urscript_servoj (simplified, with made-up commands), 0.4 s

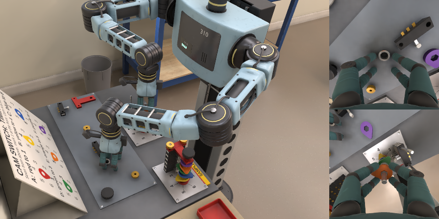R joints 85 21 -91 120 -96 90 44, 317 -5 119, 0 0 -100, -58 -82 0, 19, tips 19 -18 131, 19 17 130, -19 18 131, -19 -18 131. L joints 77 23 -95 82 -101 78 -73, 497 69 20, 0 0 -100, -70 -71 0, 33, tips 18 24 131, 19 -24 131, -19 -24 131, -19 24 131. Torso joints 730. Camera 853 699 887, -50 -56 -65, -79 60 9
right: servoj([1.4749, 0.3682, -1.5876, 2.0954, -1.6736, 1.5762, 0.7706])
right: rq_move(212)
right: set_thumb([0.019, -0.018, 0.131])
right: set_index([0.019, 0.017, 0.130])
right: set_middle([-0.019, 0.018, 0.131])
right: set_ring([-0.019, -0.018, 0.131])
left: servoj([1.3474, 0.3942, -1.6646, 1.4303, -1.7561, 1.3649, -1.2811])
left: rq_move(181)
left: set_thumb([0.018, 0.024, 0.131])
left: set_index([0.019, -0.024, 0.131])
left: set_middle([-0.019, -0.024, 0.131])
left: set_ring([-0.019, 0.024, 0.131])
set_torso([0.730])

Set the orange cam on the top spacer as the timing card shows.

right: servoj([1.4454, 0.3674, -1.6256, 2.0835, -1.7215, 1.5465, 0.7644])
right: rq_move(246)
right: set_thumb([0.019, -0.016, 0.130])
right: set_index([0.019, 0.014, 0.130])
right: set_middle([-0.019, 0.015, 0.130])
right: set_ring([-0.019, -0.013, 0.129])
left: servoj([1.3418, 0.3934, -1.6663, 1.4230, -1.7555, 1.3601, -1.2865])
left: rq_move(179)
left: set_index([0.019, -0.025, 0.131])
left: set_middle([-0.019, -0.026, 0.132])
left: set_ring([-0.019, 0.025, 0.131])
